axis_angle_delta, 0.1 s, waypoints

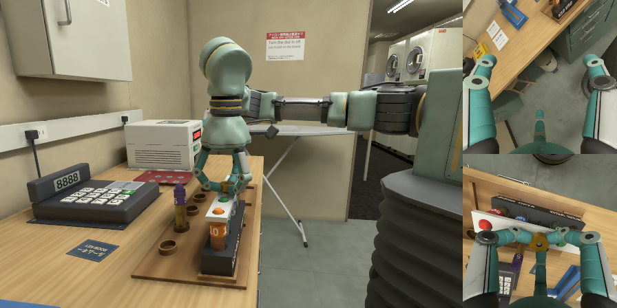R 443 -293 122, 0 0 -100, 77 64 0, 22, tips 0 -21 132, 16 10 132, -15 11 132. L 379 179 265, 48 -55 -68, -78 -62 -4, 142, tips 0 82 147, 71 -41 147, -71 -41 147. Base. Camera 646 121 308, -44 -86 -23, -89 46 0

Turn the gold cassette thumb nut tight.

right position: 0.0 0.0 0.3; rotation: 0.36 -0.44 -0.82 0.5; gripper: 2.3; thumb: 0.0 -0.2 0.0; index: 0.1 0.0 0.0; middle: -0.2 0.1 0.0
left position: 0.0 -0.1 0.0
base: 0.1 0.0 0.0
